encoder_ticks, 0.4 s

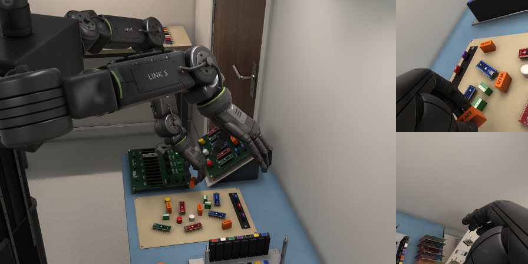R joints 122 34 -112 104 79 -67 73, 560 -100 503, 0 0 -100, 100 0 0, 81, tips 13 -10 103, 18 89 104, 3 90 105, -11 90 102, -24 88 86. L joints 50 71 -112 104 -18 -30 106, 368 336 74, 0 0 -100, -99 13 0, 9, tips 13 -28 105, 20 -50 105, 6 -49 106, -8 -33 51, -18 -33 46. Torso joints 922. Base. Camera 640 -829 1020, -19 82 -54, 97 24 3
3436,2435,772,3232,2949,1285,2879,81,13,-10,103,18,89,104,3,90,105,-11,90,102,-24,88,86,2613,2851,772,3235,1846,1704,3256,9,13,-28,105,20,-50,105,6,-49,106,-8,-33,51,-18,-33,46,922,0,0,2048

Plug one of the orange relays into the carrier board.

3435,2435,772,3231,2949,1285,2879,81,13,-10,103,18,89,104,3,90,105,-11,90,102,-24,88,86,2346,2945,1114,3152,1597,2151,3093,0,14,-37,103,19,-46,104,5,-45,104,-8,-34,51,-18,-34,45,922,0,0,2048
